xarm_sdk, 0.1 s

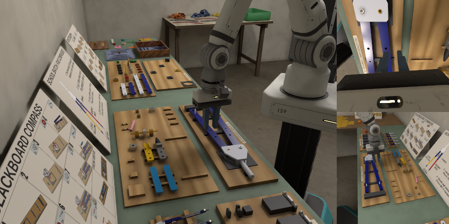R 409 -206 70, 0 0 -100, 77 -64 0, 20. Base. Camera 1147 132 511, -74 -50 -44, -55 83 -1
arm.set_servo_cartesian([409.0, -205.6, 69.8, 179.9, -0.3, 50.5])
arm.set_gripper_position(155)
base.move(0.0, 0.0, 0.0)

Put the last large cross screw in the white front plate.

arm.set_servo_cartesian([402.5, -250.0, 69.6, 179.7, 0.1, 65.0])
